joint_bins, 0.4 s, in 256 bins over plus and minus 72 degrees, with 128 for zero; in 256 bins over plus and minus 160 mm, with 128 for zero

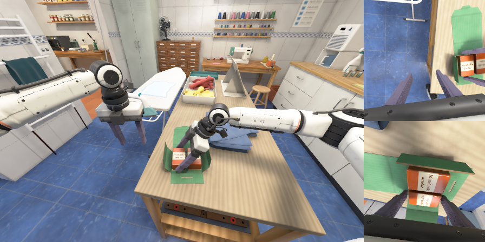R joints 80 50 -89 108 -88 57 -21, 470 -96 870, 12 49 -87, -97 25 0, 102. L joints 93 20 -83 79 91 -96 46, 525 75 962, 3 -3 -100, -24 -97 2, 71. Torso joints 331. Base. Camera 154 -23 1314, 77 -21 -61, -26 -97 0

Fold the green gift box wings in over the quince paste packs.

144 130 133 128 143 145 128 203 120 140 133 180 102 157 175 142 126 128 128 128
